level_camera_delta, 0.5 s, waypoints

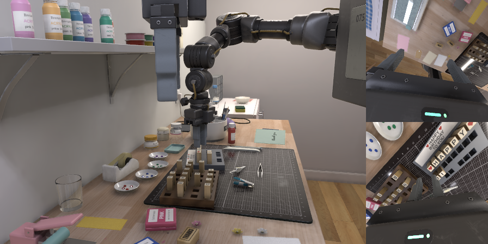R 52 290 981, 1 100 0, 65 0 76, 24. L -17 35 377, 0 100 0, 2 0 100, 110. Base. Camera 1106, 0 22 98, 100 2 0

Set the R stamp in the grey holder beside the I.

R458501463500380501500 L500500500 B500500500
